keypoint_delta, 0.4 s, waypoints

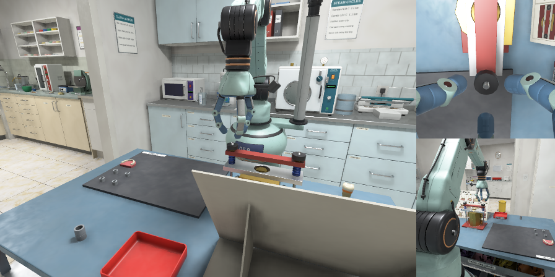R 72 160 535, 0 100 -1, -81 0 -58, 43, tips 0 -29 147, 26 15 147, -25 15 147. Base. Camera 1262, 0 32 95, 100 0 0

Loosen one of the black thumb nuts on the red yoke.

R495541501495501497502501503t500500500i500500500m500500500 B500500500
